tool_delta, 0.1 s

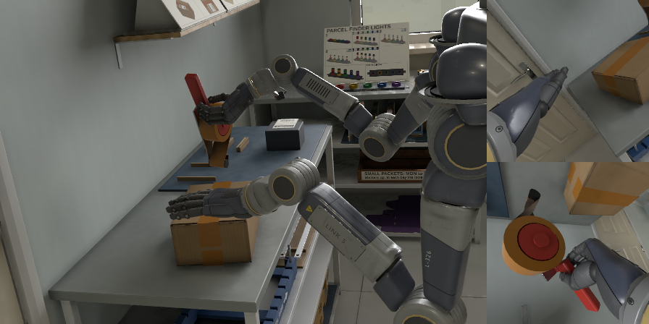R -144 371 1521, -92 -7 39, -30 77 -56, 16, tips 16 32 124, 18 65 126, 4 60 125, -11 55 119, -27 57 109. L -103 503 1030, -31 91 29, 81 41 -42, 30, tips 55 -104 74, 27 -144 97, 5 -153 102, -17 -145 97, -40 -123 85. Base. Camera 668, -4 33 94, 99 11 0

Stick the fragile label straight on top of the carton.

R497499498500500499485t499536483i501472488m500492496r500498499l500500500 L500500500500500500499t500500500i500501499r500500500l500500500 B500500500
